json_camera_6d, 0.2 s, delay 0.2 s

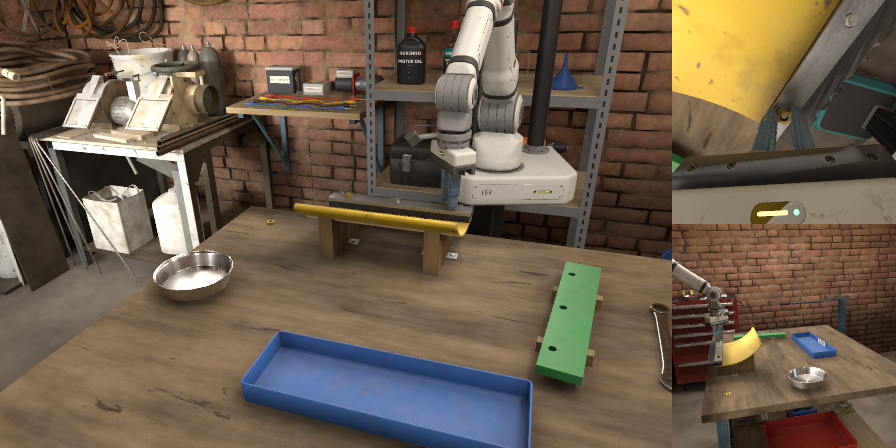R 241 -51 1085, 4 90 43, -27 -41 87, 16. Base. Camera 529, -4 -90 -43
{"arm": {"position": [0.241, -0.051, 1.085], "rotation": [-0.963, 0.152, -0.224, -0.268, -0.406, 0.874], "gripper": 0.016}, "base": [0.000, 0.000, 0.000]}

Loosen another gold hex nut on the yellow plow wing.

{"arm": {"position": [0.242, -0.050, 1.084], "rotation": [-0.770, 0.301, -0.562, -0.636, -0.307, 0.708], "gripper": 0.031}, "base": [0.000, 0.000, 0.000]}
